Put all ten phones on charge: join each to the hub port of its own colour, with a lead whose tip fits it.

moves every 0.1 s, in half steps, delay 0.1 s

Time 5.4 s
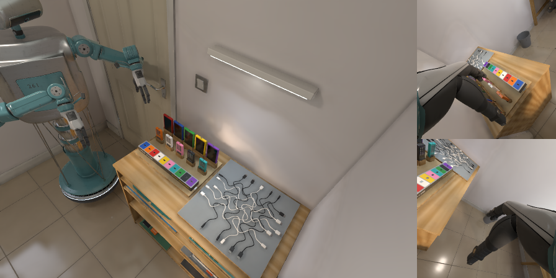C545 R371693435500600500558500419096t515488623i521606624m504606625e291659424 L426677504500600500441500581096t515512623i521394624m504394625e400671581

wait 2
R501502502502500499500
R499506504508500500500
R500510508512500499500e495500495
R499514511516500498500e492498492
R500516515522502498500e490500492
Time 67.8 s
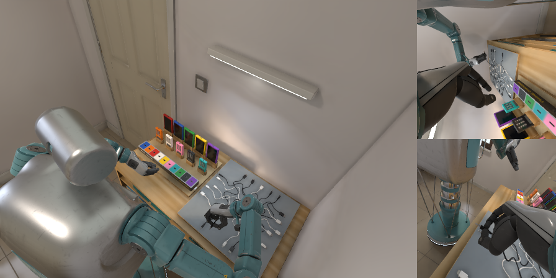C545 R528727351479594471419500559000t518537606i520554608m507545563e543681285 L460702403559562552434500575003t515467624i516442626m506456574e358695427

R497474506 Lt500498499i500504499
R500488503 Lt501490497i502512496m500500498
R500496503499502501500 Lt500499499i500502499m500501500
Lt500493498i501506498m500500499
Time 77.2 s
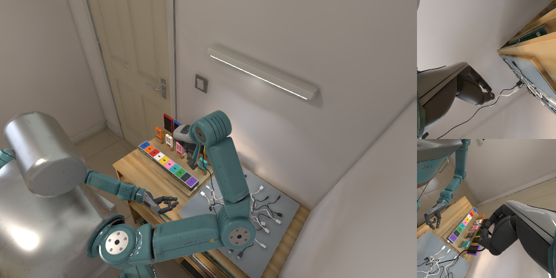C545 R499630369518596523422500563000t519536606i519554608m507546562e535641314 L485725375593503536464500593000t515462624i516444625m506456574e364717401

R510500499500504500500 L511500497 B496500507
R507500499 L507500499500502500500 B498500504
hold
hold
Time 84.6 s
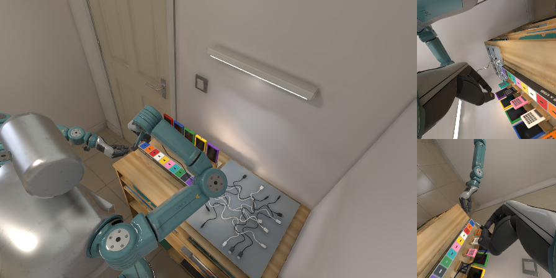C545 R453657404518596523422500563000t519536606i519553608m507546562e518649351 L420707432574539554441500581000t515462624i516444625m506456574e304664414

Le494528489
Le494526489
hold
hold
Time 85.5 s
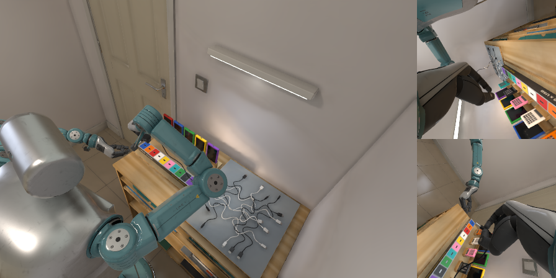C545 R453657404518596523422500563000t518536606i519553608m507546562e518649351 L420707432575538554441501581000t515462624i516444625m506456574e303671411

L517474506499496487500
L520468509499494484500e508506506
L523464511499492482500e510504507
L524460516499490482500e511506509
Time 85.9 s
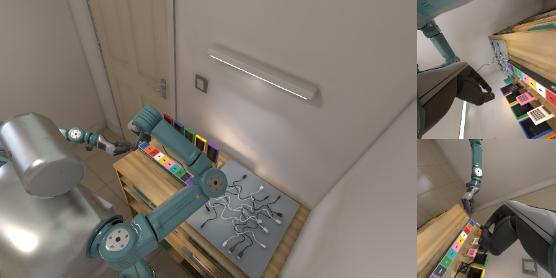C545 R453657404518596523422500563000t518536606i519553608m507546562e518649351 L423702433576533556439506579000t515462624i516444625m506456574e304672412

L524460521499486482500e514508509
L524460527497484483500
L521464530497482486500
L518470530497480489500e518512510
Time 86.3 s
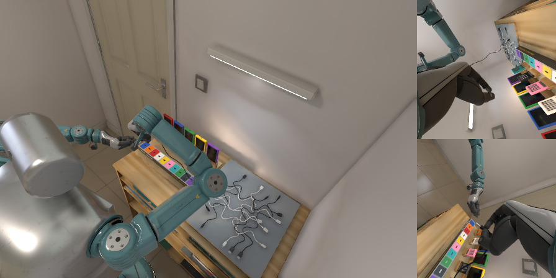C545 R453657404518596523422500563000t518536606i519553608m507546562e518649351 L428693438574524563433515573000t515462624i516444625m506456574e307673414

L517478531496480496500e518512510
L514490528493480501500e520512511
L511502523493482507500e520510511
L510510516490486513500e521510510
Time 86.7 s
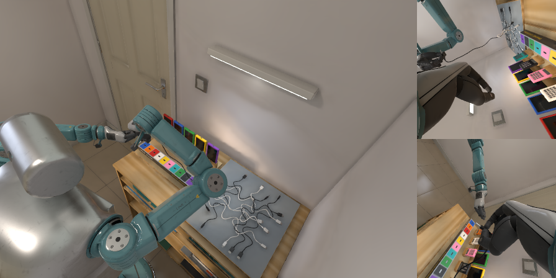C545 R453657404518596523422500563000t518536606i519553608m507546562e518649351 L432688445565523572424520562000t515462624i516444625m506456574e311675416

L511518506490492518500e521508510
L511526494490498521500e521508510
L510528485490502524500e521508510
L509528477490508524500e520508509
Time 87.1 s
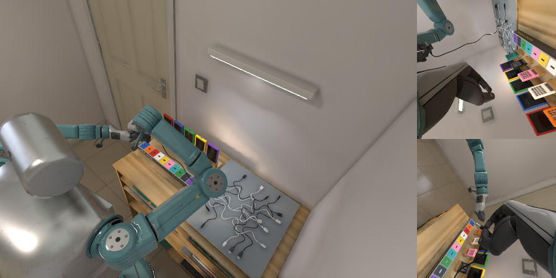C545 R453657404518596523422500563000t518536606i519553608m507546562e518649351 L434692446557536574418515555000t515462624i516444625m506456574e315677419

L509526466489514523500e520506509
L507524462489516523500e517504509
L506520458491520520500e516504507
L505516459493520516500e514504506
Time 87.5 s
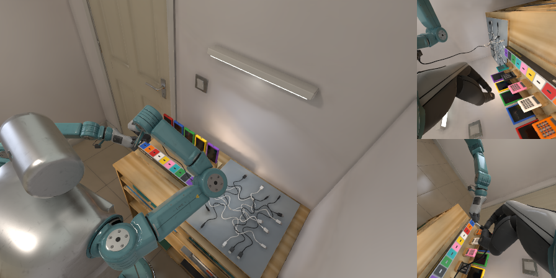C545 R453657404518596523422500563000t518536606i519553608m507546562e518649351 L435699439555552565422504563000t515462624i516444625m506456574e320679421

L503512460493520513500e514504506
L503508466494518511500e511502506
L503506472494514508500e510502504
L502504479497510506500e507500501
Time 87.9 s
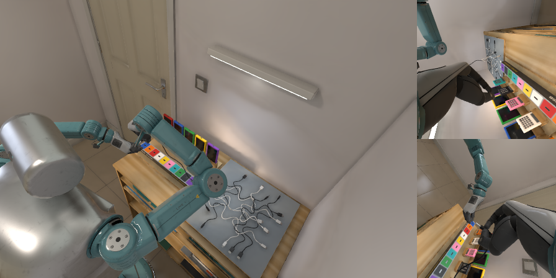C545 R453657404518596523422500563000t518536606i519553608m507546562e518649351 L436702431558559556430501572000t515462624i516444625m506456574e322679421

L500502489e503500500
L500500497499502501500
R500500500 L500500500
hold
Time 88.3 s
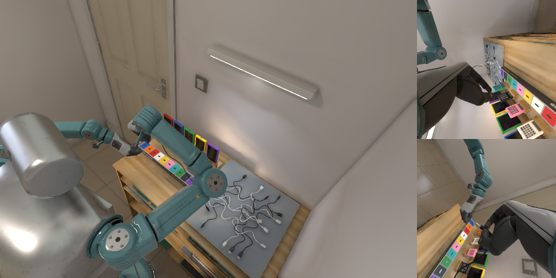C545 R453657404518596523422500563000t518536606i519553608m507546562e518649351 L436702428559562552434500575000t515462624i516444625m506456574e323679422

hold
B500500499
B500500490
B500500475
B500499459
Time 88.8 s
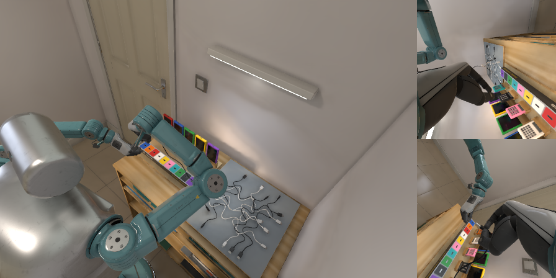C545 R454657403519596522423500564000t518536606i519553608m507546562e518649350 L437702428560562551435500576000t515462624i516444625m506456574e324679423

B499499446
B499499437
B499499433
B499499433
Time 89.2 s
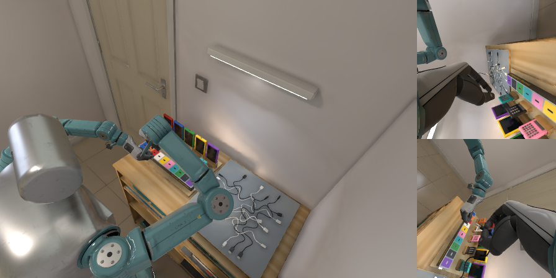C545 R467657393522596519434500575000t518536606i519553608m507546562e522649331 L455702420567562541447500585000t515462624i516444625m506456574e342679433

B500500438
B500500447
B500500459
B499499474
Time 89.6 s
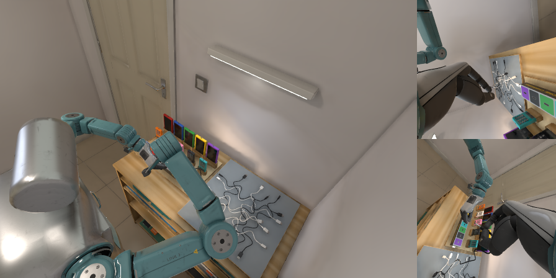C545 R481657379525596515449500586000t518536606i519553608m507546562e523649307 L474702407573562528464500593000t515462624i516444625m506456574e365679441

hold
hold
hold
hold
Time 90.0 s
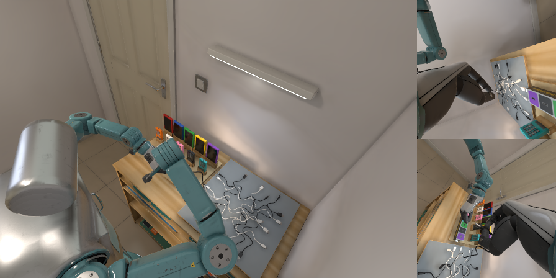C545 R483657374526596514453500588000t518536606i519553608m507546562e522649301 L478702403575562524469500595000t515462624i516444625m506456574e371679442

hold
hold
hold
hold
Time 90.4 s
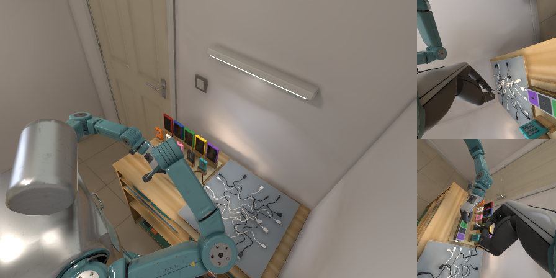C545 R483657375526596514453500588000t518536606i519553608m507546562e522649301 L478702404575562525469500595000t515462624i516444625m506456574e371679442

R500504500 L500504500
R502518501e503526510 L500518500e503526499
R502536501e504548517 L502536501e504552500
R503550503e508560518 L502550501e504564500
